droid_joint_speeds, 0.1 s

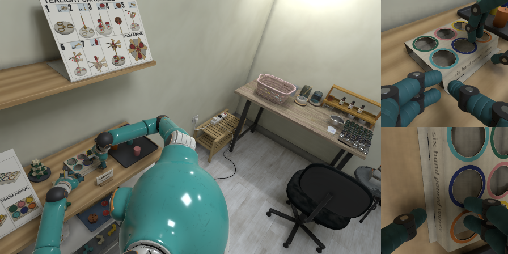R joints 33 66 -34 120 44 -89 79, 438 -348 835, 33 -20 -92, 81 -44 39, 40, tips 0 -28 145, 12 29 146, -12 29 146. L joints 60 13 -57 78 -121 34 -102, 483 -223 856, 25 -82 -51, -96 -29 0, 6, tips 0 12 145, 12 -11 147, -12 -11 147. Torso joints 476. Base. Camera -23 463 1807, 2 -80 -60, -97 -16 17

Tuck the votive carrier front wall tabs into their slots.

[-0.04, -0.02, -0.03, -0.04, -0.05, 0.06, -0.01, 0.73, 0.000, 0.024, 0.002, 0.000, 0.000, 0.000, 0.000, 0.000, 0.000, 0.00, 0.00, 0.00, 0.00, 0.00, 0.00, 0.00, 0.95, 0.000, 0.000, 0.000, 0.000, 0.000, 0.000, 0.000, 0.000, 0.000, 0.000, 0.000, 0.000, 0.00]
